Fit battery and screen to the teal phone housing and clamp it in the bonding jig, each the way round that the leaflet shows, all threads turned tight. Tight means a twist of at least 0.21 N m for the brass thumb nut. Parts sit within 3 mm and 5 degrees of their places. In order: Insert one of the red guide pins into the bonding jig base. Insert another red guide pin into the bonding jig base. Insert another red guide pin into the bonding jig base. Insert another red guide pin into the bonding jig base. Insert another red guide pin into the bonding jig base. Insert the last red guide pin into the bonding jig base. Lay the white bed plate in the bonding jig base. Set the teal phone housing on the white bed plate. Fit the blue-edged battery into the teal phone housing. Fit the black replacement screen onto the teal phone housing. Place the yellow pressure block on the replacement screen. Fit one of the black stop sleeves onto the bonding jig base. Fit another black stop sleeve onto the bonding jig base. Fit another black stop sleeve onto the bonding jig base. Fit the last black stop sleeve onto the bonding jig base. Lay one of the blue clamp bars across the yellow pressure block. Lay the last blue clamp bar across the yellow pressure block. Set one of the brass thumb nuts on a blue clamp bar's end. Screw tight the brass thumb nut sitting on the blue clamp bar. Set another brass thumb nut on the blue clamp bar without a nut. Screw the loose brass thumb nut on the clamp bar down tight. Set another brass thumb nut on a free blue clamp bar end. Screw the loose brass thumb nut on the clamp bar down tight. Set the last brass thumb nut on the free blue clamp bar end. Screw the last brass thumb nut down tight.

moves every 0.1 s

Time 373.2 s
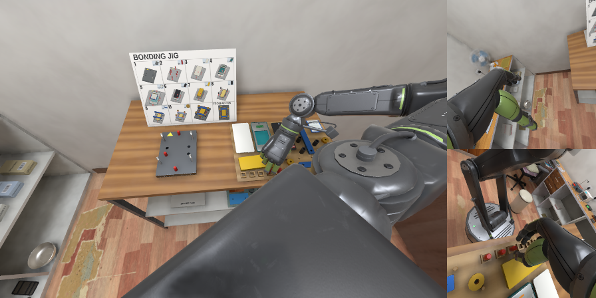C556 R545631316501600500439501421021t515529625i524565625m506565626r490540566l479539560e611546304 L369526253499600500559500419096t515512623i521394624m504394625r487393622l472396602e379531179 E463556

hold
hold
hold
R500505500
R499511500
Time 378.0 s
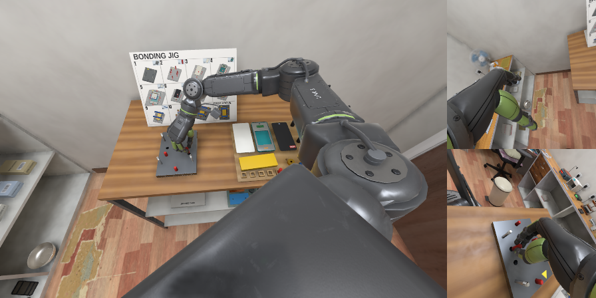C557 R465631338501600500435501424004t515536624i524555625m507556626r490543558l478541552e548565345 L369526253500600500559500419096t515512623i521394624m504394625r487393622l472396602e379531179 E463556

R503499500
hold
R502499499
hold
hold
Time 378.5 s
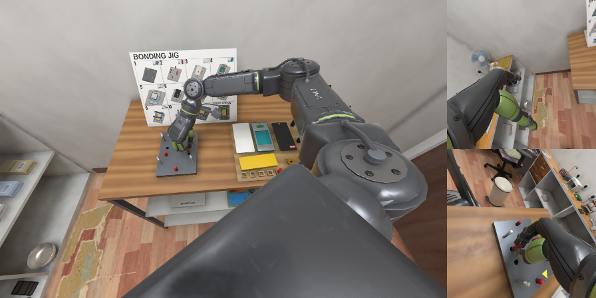C557 R465631338501600500435501424004t515536624i524555625m507556626r490543558l478541552e549565345 L369526253500600499559500419096t515512623i521394624m504394625r487393622l472396602e379531179 E463556

hold
R500501500
R500504499
R500505499
R501504499
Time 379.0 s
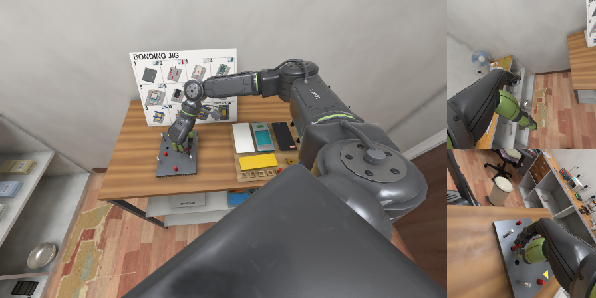C557 R465633337501600500436501424004t515536624i524555625m507556626r490543558l478541552e548566345 L369526253500600499559500419096t515512623i521394624m504394625r487393622l472396602e379531179 E463556

R501504500
R501504500
R501504500
R501505500
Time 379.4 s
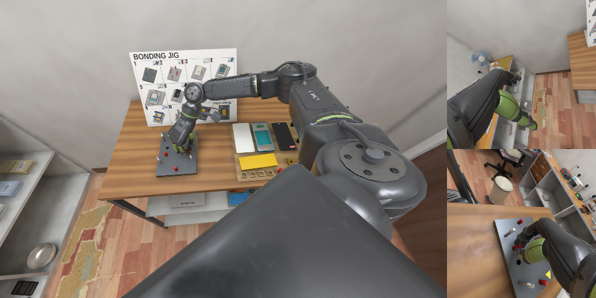C557 R465635338501600500435501424004t515536624i524555625m507556626r490543558l478541552e548567345 L369526253500600499559500419096t515512623i521394624m504394625r487393622l472396602e379531179 E463556

R501505500
R501504499
R501502499
hold
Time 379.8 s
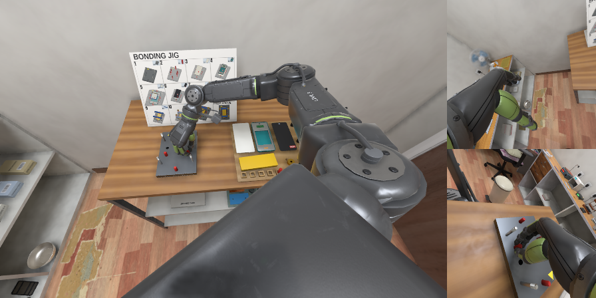C556 R465637337501600500435501424004t515536624i524555625m507556626r490543558l478541552e547568345 L369526253500600500559500419096t515512623i521394624m504394625r487393622l472396602e379531179 E463556

hold
Rt500504499i499499500m500497499
Rt500501500i500499500m500499500
Rt500499500i500501500m500501500
Rt500497500i500503500m500504500
Rt500495500i501508500m500507500
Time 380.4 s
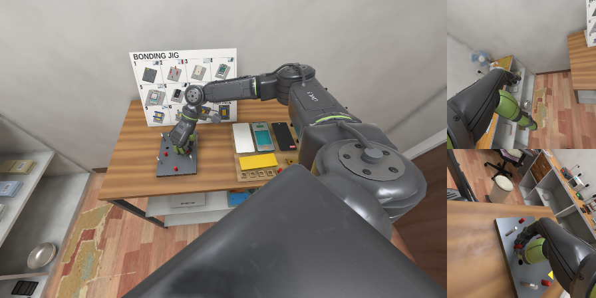C556 R465637337501600500435501424007t515535624i524556625m507557626r490543558l478541552e547568345 L369526253500600500559500419096t515512623i521394624m504394625r487393622l472396602e379531179 E463556

Rt500492500i501511500m500510500r500500502l500500502
Rt500495500i500507500m500506500l500499503
Ri499503500r500497504
Rr500498504
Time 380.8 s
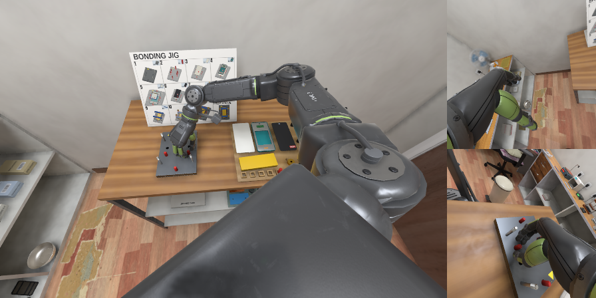C557 R465637337501600500435501424022t515528624i524565626m507565626r490542561l478540555e547568345 L369526253500600499559500419096t515512623i521394624m504394625r487393622l472396602e379531179 E463556

Rr500500503l501500502
Rr500501503
Rr500500502
R502496500l500500502
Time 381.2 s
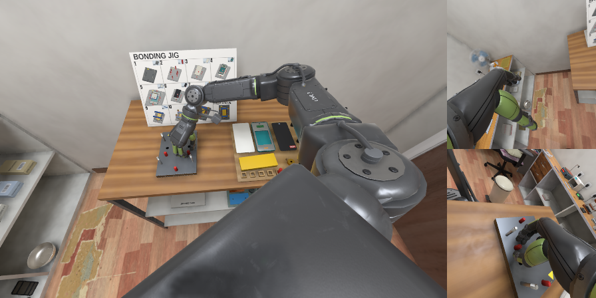C557 R465637337501600500435501424022t515528624i524565625m507565626r490541564l478540557e547568345 L369526253500600499559500419096t515512623i521394624m504394625r487393622l472396602e379531179 E463556

R502487500r500499501
R506479502
R521479507r500500501l500500501
R536484510
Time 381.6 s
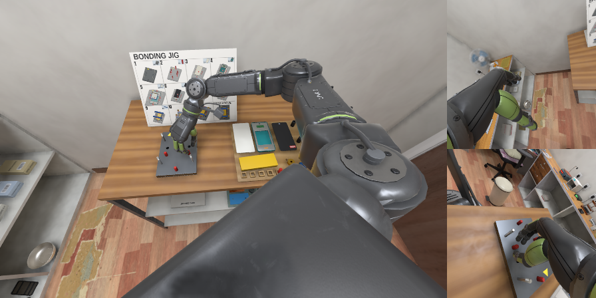C557 R467631338501600501436501424022t515528624i524565625m507565626r490540565l478540558e552565345 L369526253500600499559500419096t515512623i521394624m504394625r487393622l472396602e380531179 E463556

R546489506e540490493
R551493500500499500500l501499501e543488490
R552496495
R551498490
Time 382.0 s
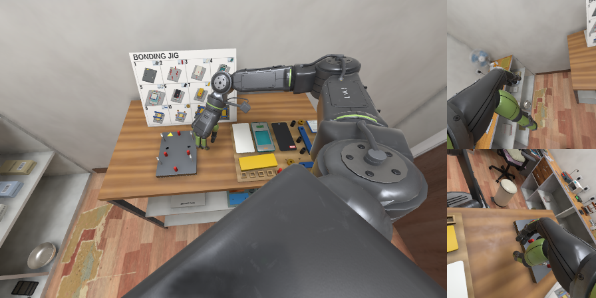C557 R489627339500600501436501423022t515528624i524565625m507565626r490541566l479539560e571561340 L369526253500600500559500419096t515512623i521394624m504394625r487393622l472396602e379531179 E463556

R550498488500499499500
R550498486
R549497485499499500500
R550497484499499500500
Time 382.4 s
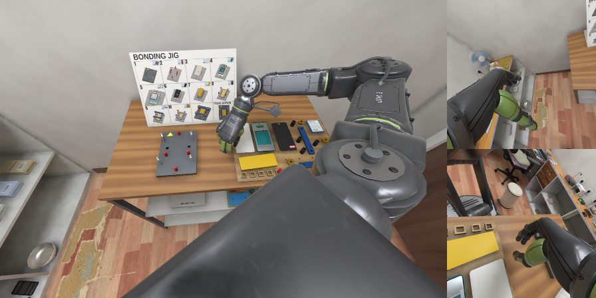C556 R511626334500600501437501423022t515528624i524565625m507565626r490541566l479539560e589557330 L369526253500600499559500419096t515512623i521394624m504394625r487393622l472396602e379531179 E463556

R549498483
R549498482
R548498481500499500500
R547499481
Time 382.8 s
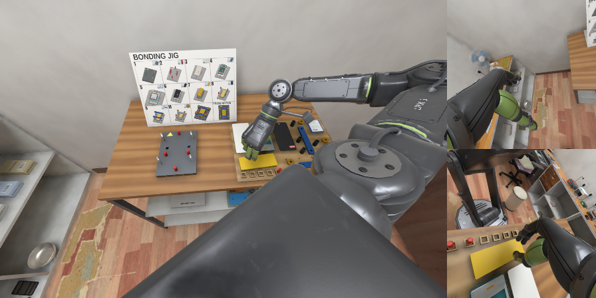C556 R529626327500600501437501422022t515528624i524565625m507565626r490541566l479539560e604551315 L369526253499600499559500419096t515512623i521394624m504394625r487393622l472396602e379531179 E463556

R545500482500499499500e524487463
R541502483
R533505486
R526508489
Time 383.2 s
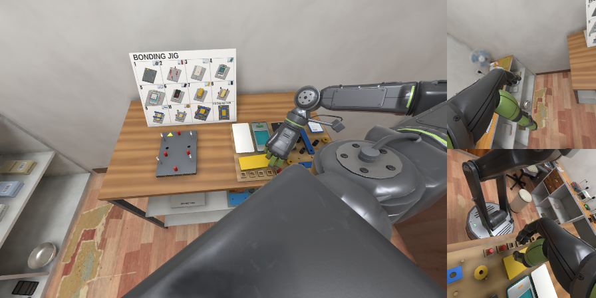C556 R549627319500600501438501421022t515528624i524565625m507565626r490541566l479539560e612545300 L369526253499600500559500419096t515512623i521394624m504394625r487393622l472396602e379531179 E463556

R515510494
R507510498
R502506500
hold
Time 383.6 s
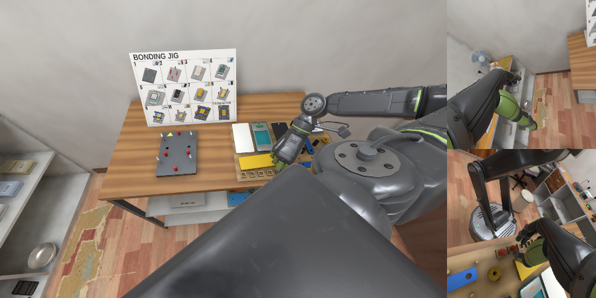C556 R554631317501600501438501421022t515528624i524565625m507565626r490541566l479539560e613544298 L369526253499600500559500419096t515512623i521394624m504394625r487393622l472396602e379531179 E463556

hold
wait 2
R499500500
R498500500
R498499500
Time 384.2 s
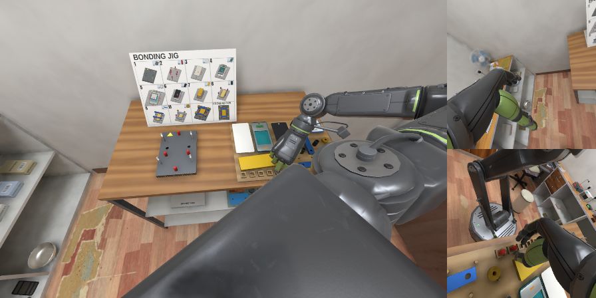C556 R553631317501600501438501421022t515528624i524565625m507565626r490541566l479539560e613544299 L369526253499600500559500419096t515512623i521394624m504394625r487393622l472396602e379531179 E463556

hold
hold
R500501500
R500506500
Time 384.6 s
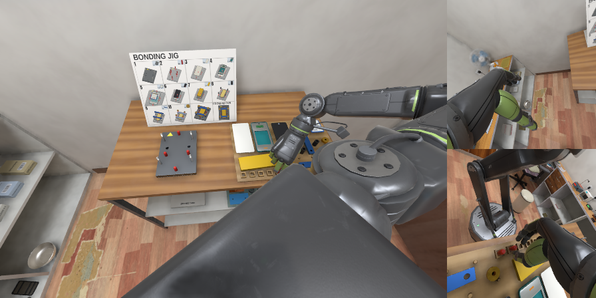C556 R553631317501600501438501421022t515528624i524565625m507565626r490541566l479539560e613544299 L369526253499600500559500419096t515512623i521394624m504394625r487393622l472396602e379531179 E463556

R500511499
R500513499
R500511500
hold
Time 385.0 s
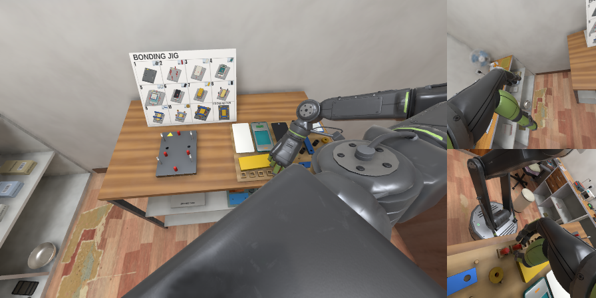C556 R553636317501600501438501421022t515528624i524565625m507565626r490541566l479539560e612545302 L369526253499600500559500419096t515512623i521394624m504394625r487393622l472396602e379531179 E463556

R500501500
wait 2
Rt500505500i500495500m500494500
hold
Ri500494500m500494500
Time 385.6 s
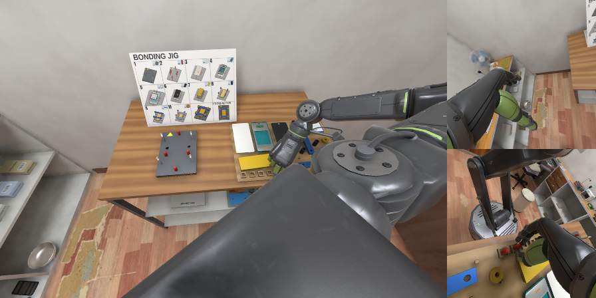C556 R553636317501600501438501421015t516531624i524562626m507561626r490541566l479539560e612545302 L369526253499600500559500419096t515512623i521394624m504394625r487393622l472396602e379531179 E463556

Rt499505500i500494500m500494500
Ri500494500m500494500
Rt500504500i500494500m500494500
Rt500500499i500494500m500498499
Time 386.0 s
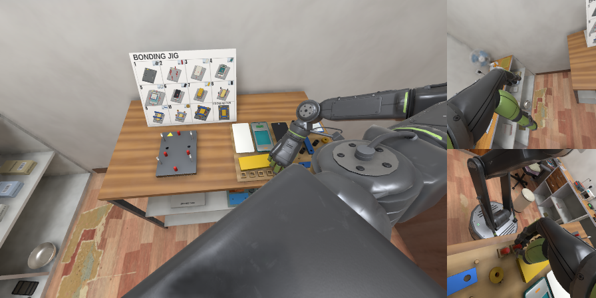C556 R553636317501600501438501421006t515535625i524556626m507555626r490541566l479539560e612545302 L369526253499600500559500419096t515512623i521394624m504394625r487393622l472396602e379531179 E463556

Rt501505498i499498499m499497498r500500499l500500499
Rt501510497i498497498m499496497r500500497l500500497
Ri499499498l501500497
R500498500t500507499m500498499r500500497
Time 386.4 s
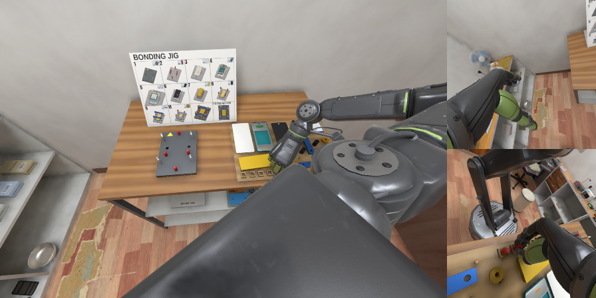C556 R553636317501600501438501421004t515536624i524555626m506554625r490540564l479539557e612545302 L369526253499600500559500419096t515512623i521394624m504394625r487393622l472396602e379531179 E463556

R500489499t500505499i499497499r500500497l501501498
R498480500i499496499m500497499l500500498
R484479505500501500500r500500497l500500498
R468482510500502500500
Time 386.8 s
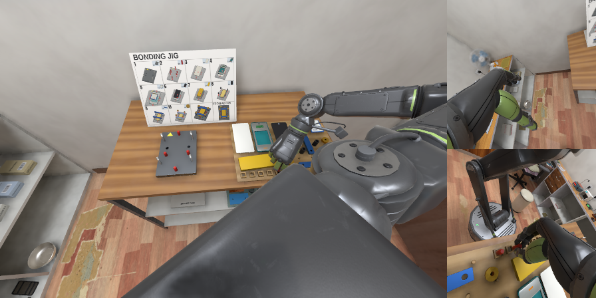C556 R550630318501600501438501422004t515536624i524555626m506555626r490540561l479539555e612545301 L369526253499600500559500419096t515512623i521394624m504394625r487393622l472396602e379531180 E463556

R457487514499503500500r500501498l500501499
R452492516499505500500
R450496517500505501500
R450497516501505501500t500506498r500501499l500501499
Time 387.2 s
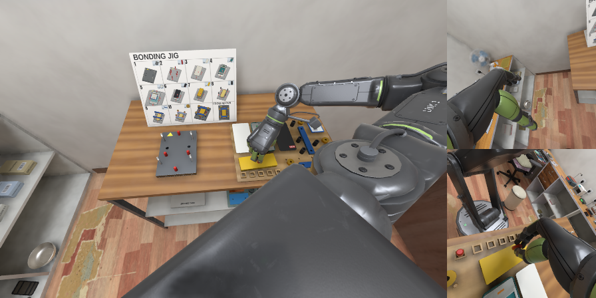C556 R533627324501600500434501425004t515536624i524555626m506555626r490541559l478540554e604551315 L369526253499600499559500419096t515512623i521394624m504394625r487393622l472396602e379531179 E463556

R450498516501506500500i499496498r500501498
R450498515500505500500t500508497i499495498m500496498l500501498
R450498515500505501500r500501498
R451498516501505501500e464509528
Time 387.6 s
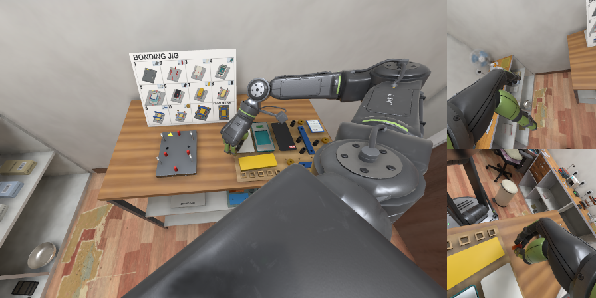C556 R509626332501600500428501431003t515537624i524555625m506555625r490542557l478541552e590557329 L369526253499600499559500419096t515512623i521394624m504394625r487393622l472396602e379531179 E463556

R451498516501505500500e460506527
R451497515500505500500e459507524
R451498515500505501500e458505521
R452499515501506501500e460505517
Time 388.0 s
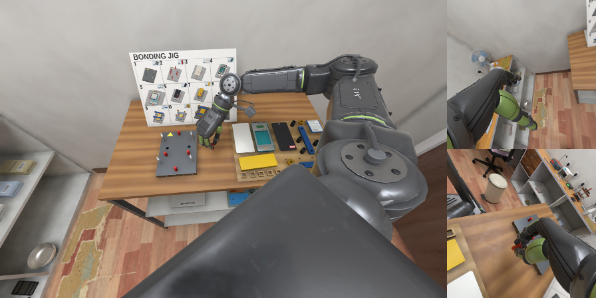C557 R487626339501600500423501437003t515537624i524555625m506555625r490543557l478541552e573560340 L369526253499600499559500419096t515512623i521394624m504394625r487393622l472396602e379531179 E463556

R454500515501505500500e460506514
R457502513500504500500e460507511
R464505511501504501500e465505508
R473508508501503501500
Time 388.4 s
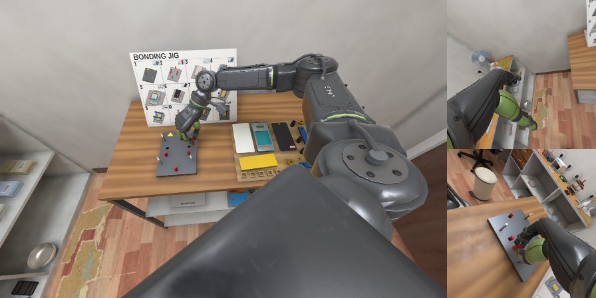C557 R469627345501600500418501442003t515537624i524555625m506555625r490543557l478541552e556562345 L369527253499600499559500419096t515512623i521394624m504394625r487393622l472396602e379531179 E463556

R485511505
R495511502
R501507500
hold
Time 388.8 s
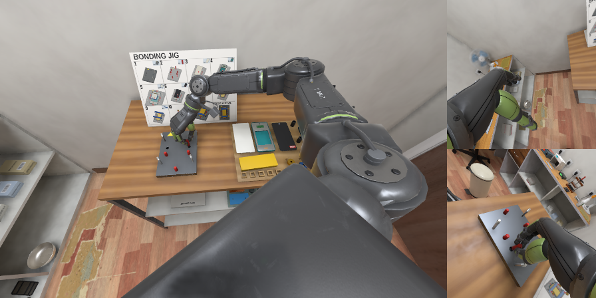C557 R464632347501600500418501443003t515537624i524555625m506555625r490543557l478541552e551565345 L369526253500600500559500419096t515512623i521394624m504394625r487393622l472396602e379531179 E463556

hold
hold
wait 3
R502499500
hold
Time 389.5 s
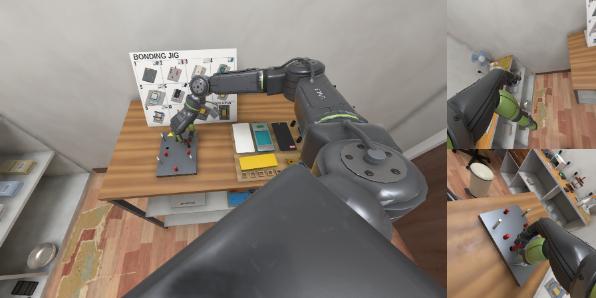C557 R464632347501600501418501443003t515537624i524555625m506555625r490543557l478541552e552565345 L369526253500600499559500419096t515512623i521394624m504394625r487393622l472396602e379531179 E463556

Rt499507498r500501499l500501499
R501499499
hold
R501500499
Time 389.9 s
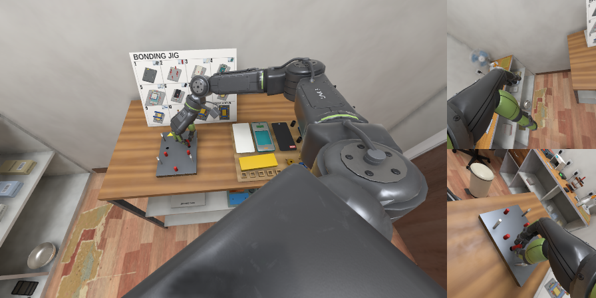C557 R465632347501600501418501443003t514536624i524555625m506555625r490543556l478542551e552565345 L369526253500600499559500419096t515512623i521394624m504394625r487393622l472396602e379531179 E463556

R501502499
R501504499
R501504500
R501504500
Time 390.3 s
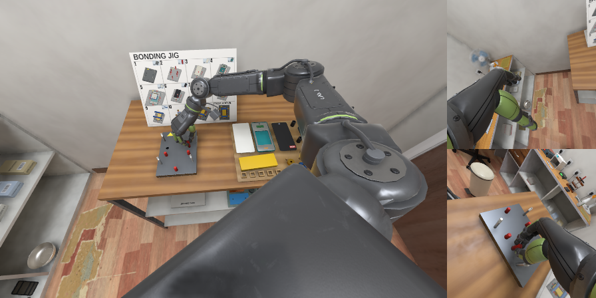C557 R465634347501600501418501443003t514536624i524555625m506555625r490543556l478542551e551565345 L369526253500600499559500419096t515512623i521394624m504394625r487393622l472396602e379531179 E463556

R501504500
R501505500
R501505499
R501505499
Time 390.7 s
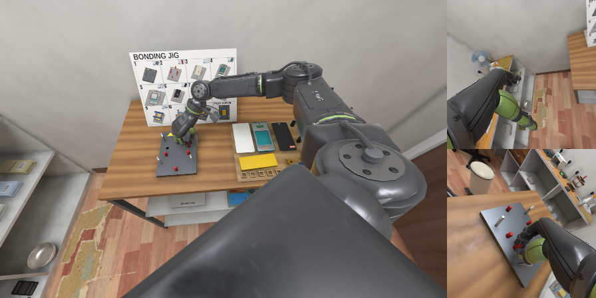C557 R465636347501600501418501443003t514536624i524555625m506555625r490543556l478542551e551567345 L369526253500600499559500419096t515512623i521394624m504394625r487393622l472396602e379531179 E463556

R501505499
hold
hold
R501499500t501507498m500497499
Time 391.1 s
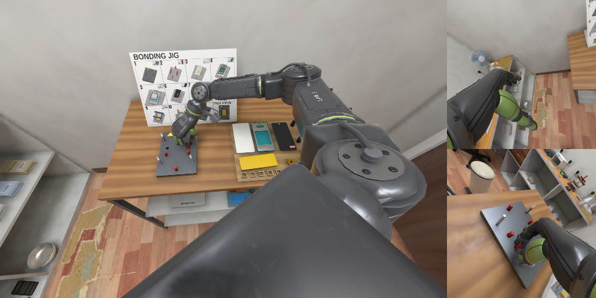C557 R465637347501600501418501443003t514536624i524555625m506555625r490543556l478542551e551567345 L369526253500600499559500419096t515512623i521394624m504394625r487393622l472396602e379531179 E463556

Rt500503499i499498499m500499499
Rt500499500i500501500m500501500
Rt500497500i500503500m500503500
Rt500496500i500505500m500504500
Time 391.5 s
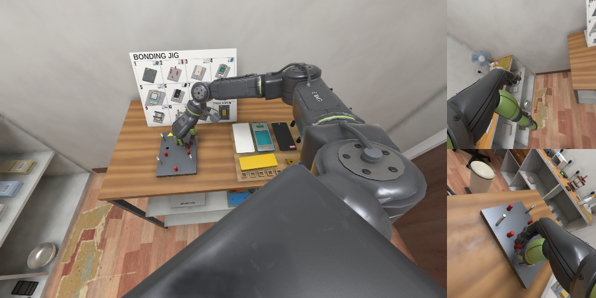C557 R465637347501600501418501443008t514534624i524557625m506557625r490543556l478542551e551568345 L369526253500600499559500419096t515512623i521394624m504394625r487393622l472396602e379531179 E463556

Rt500492500i501510500m500510500r500499502l500499501
Rt500495500i500508500r500498506l501498505
Rt501497500m500505500r500499504l501497505
Ri499501500r500498506l500499504
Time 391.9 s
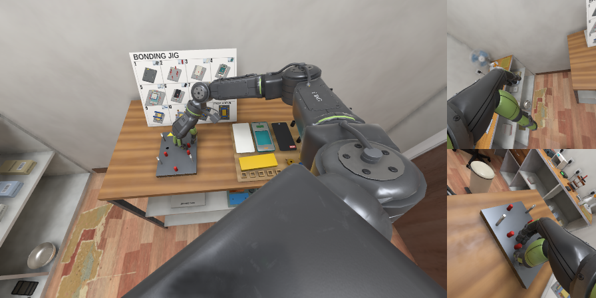C557 R465637347501600501418501443022t514529624i524565625m506565625r490542560l478540555e551568345 L369526253500600499559500419096t515512623i521394624m504394625r487393622l472396602e379531179 E463556

Rr500499505l500500502
Rl500500502
R502491499
R504480499r500500501l500500502
